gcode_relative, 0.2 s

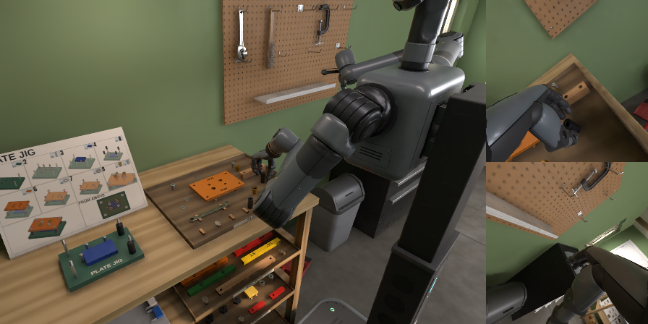R 474 -470 306, -5 -36 -93, 49 -82 29, 96, tips 17 -13 122, 29 106 123, 6 107 125, -18 107 121. L 485 51 46, -1 0 -100, -100 -1 1, 33, tips 17 -22 123, 26 -71 125, 6 -71 125, -13 -40 67. Base. Camera -226 828 687, 64 -59 -49, -67 -74 1

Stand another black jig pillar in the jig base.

T2 G91 G1 X0.0 Y0.0 Z0.0 A0.0 B0.0 C0.0 S24.9
T2 M100 (thumb) -0.2 -4.4 -0.2
T2 M100 (index) -0.1 5.0 0.0
T2 M100 (middle) 0.0 4.4 0.0
